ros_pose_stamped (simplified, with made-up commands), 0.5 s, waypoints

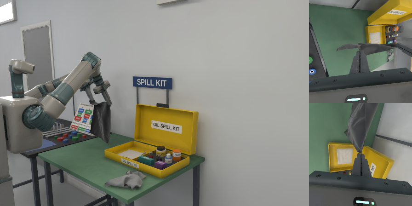R 705 -3 385, 42 -8 -90, 91 4 42, 2. L 725 258 386, 9 -53 -84, 0 -85 53, 2. Base. Camera -503 -1559 697, 73 66 -16, 67 -74 -1
right_pose: {position: {x: 0.7047, y: -0.0028, z: 0.3851}, orientation: {x: 0.683, y: 0.697, z: 0.121, w: 0.184}}
right_gripper: {position: 0.0019}
left_pose: {position: {x: 0.7246, y: 0.2583, z: 0.3861}, orientation: {x: 0.960, y: 0.013, z: 0.042, w: 0.277}}
left_gripper: {position: 0.0019}
base: {forward: 0.0000, left: 0.0000, turn_left: 0.000}

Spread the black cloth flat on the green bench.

right_pose: {position: {x: 0.7048, y: -0.0027, z: 0.3852}, orientation: {x: 0.682, y: 0.697, z: 0.121, w: 0.185}}
right_gripper: {position: 0.0004}
left_pose: {position: {x: 0.7247, y: 0.2582, z: 0.3861}, orientation: {x: 0.960, y: 0.013, z: 0.042, w: 0.278}}
left_gripper: {position: 0.0000}
